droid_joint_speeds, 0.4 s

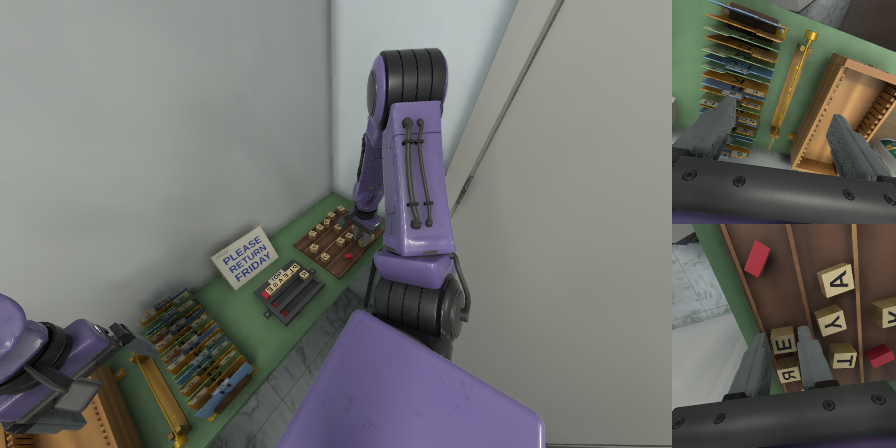R joints 153 29 -47 117 12 -28 51, 285 -544 35, 0 0 -100, 98 -22 0, 30. L joints 152 12 41 110 -13 -69 71, 420 59 212, 0 0 -100, 0 100 0, 94. Torso joints 705. Base. Head -58 46. Camera 93 -68 632, 37 -59 -72, -85 -53 0

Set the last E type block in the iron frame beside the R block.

[-0.04, 0.04, 0.02, -0.02, -0.01, 0.04, -0.02, 0.68, 0.00, 0.00, 0.00, 0.00, 0.00, 0.00, 0.00, 0.00, 0.000, 0.000, 0.000, 0.000, 0.00, 0.00]
